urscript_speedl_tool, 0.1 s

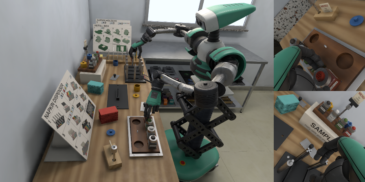R 26 551 1388, 0 100 0, -100 0 -7, 30, tips 15 24 124, 24 69 126, 6 69 125, -10 40 66, -22 39 59. L 111 669 839, -5 100 1, 27 0 96, 43, tips 15 -18 124, 24 -77 125, 7 -76 125, -10 -40 66, -21 -39 59. Base. Camera 751, 4 53 85, 100 -7 0

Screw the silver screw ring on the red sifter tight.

speedl(in_tool([0.000, 0.000, 0.000, 0.00, 0.00, 0.00]), a=5) # right
rq_move(174) # right
set_thumb([0.000, 0.000, 0.000]) # right
set_index([0.000, 0.000, 0.000]) # right
set_middle([0.000, 0.000, 0.000]) # right
set_ring([0.000, 0.000, 0.000]) # right
set_little([0.000, 0.000, 0.000]) # right
speedl(in_tool([-0.002, 0.006, -0.001, 0.03, -0.02, -0.80]), a=5) # left
rq_move(181) # left
set_thumb([0.005, -0.072, -0.015]) # left
set_index([-0.003, 0.033, -0.005]) # left
set_middle([-0.004, 0.036, -0.010]) # left
set_ring([0.005, 0.000, -0.021]) # left
set_little([0.004, -0.005, -0.025]) # left
set_base([0.000, 0.000, 0.00])
